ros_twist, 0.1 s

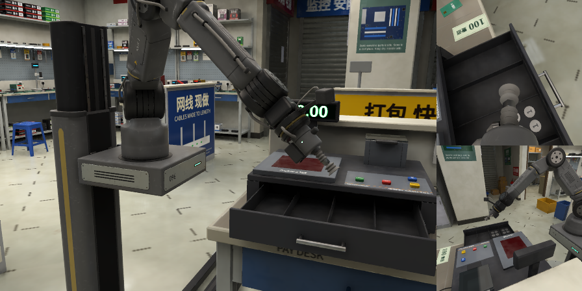R 628 -244 151, 72 -15 -68, -20 -98 0, 40. Camera 675 -902 327, -38 90 -20, 92 39 0

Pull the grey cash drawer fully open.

finished: true
